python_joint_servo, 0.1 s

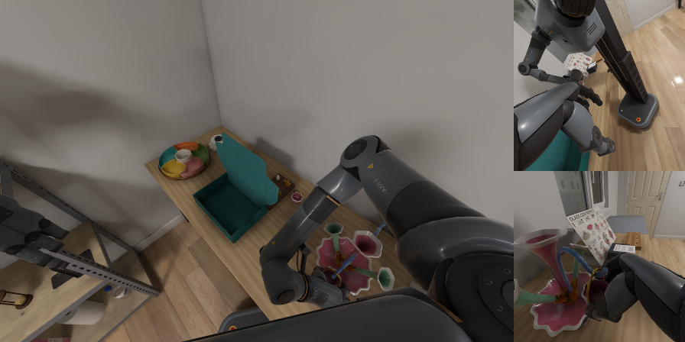R joints 73 34 -124 117 -104 95 85, 203 -256 177, 40 -51 -76, -79 -61 0, 46, tips 17 13 124, 26 76 125, 6 76 125, -14 42 57. L joints 42 124 -50 122 150 -84 -110, 320 386 416, -1 0 -100, 46 89 0, 47, tips 17 -3 124, 27 -89 125, 6 -44 75, -13 -40 66. Torso joints 825. Base. Head -10 48. Camera 128 -14 798, 66 -12 -74, -18 -98 0
right.servo_j([1.270, 0.586, -2.167, 2.043, -1.809, 1.654, 1.475])
right.gripper.move(0.046)
right.move_thumb(0.017, 0.013, 0.124)
right.move_index(0.026, 0.076, 0.125)
right.move_middle(0.006, 0.076, 0.125)
right.move_ring(-0.014, 0.042, 0.057)
left.servo_j([0.731, 2.164, -0.872, 2.122, 2.625, -1.470, -1.922])
left.gripper.move(0.047)
left.move_thumb(0.017, -0.003, 0.124)
left.move_index(0.027, -0.089, 0.125)
left.move_middle(0.006, -0.044, 0.075)
left.move_ring(-0.013, -0.040, 0.066)
torso.move(0.825)
base.move(0.000, 0.000, 0.000)
head.move(-0.176, 0.838)

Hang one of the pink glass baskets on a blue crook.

right.servo_j([1.270, 0.585, -2.167, 2.046, -1.807, 1.655, 1.478])
right.gripper.move(0.048)
right.move_thumb(0.017, 0.013, 0.123)
right.move_index(0.026, 0.077, 0.125)
right.move_middle(0.006, 0.076, 0.124)
right.move_ring(-0.013, 0.042, 0.057)
left.move_index(0.027, -0.090, 0.125)
